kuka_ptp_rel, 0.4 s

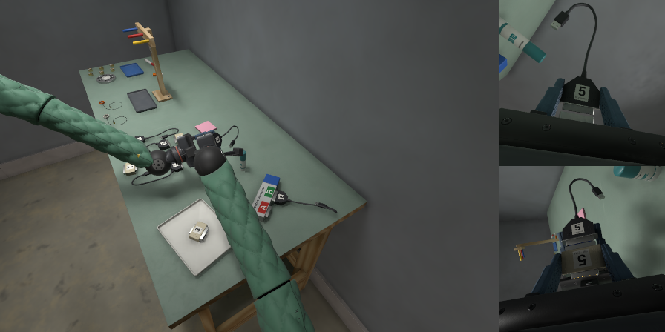R joints 59 -11 -77 86 -147 45 101, 624 570 183, 29 84 -46, 8 -50 -86, 59. L joints 50 93 -89 118 -69 -50 89, 657 612 162, 99 -2 12, -9 51 85, 53. Torso joints 743. Camera 415 -72 748, 35 61 -71, 88 -48 2

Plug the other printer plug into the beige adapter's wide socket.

R: PTP_REL {A1 -0.09, A2 -0.15, A3 0.04, A4 -0.26, A5 -0.22, A6 0.07, A7 0.12}
R: GRIP(49.4)
L: PTP_REL {A1 -0.16, A2 0.30, A3 -0.04, A4 0.67, A5 0.15, A6 -0.31, A7 -0.37}
L: GRIP(43.3)
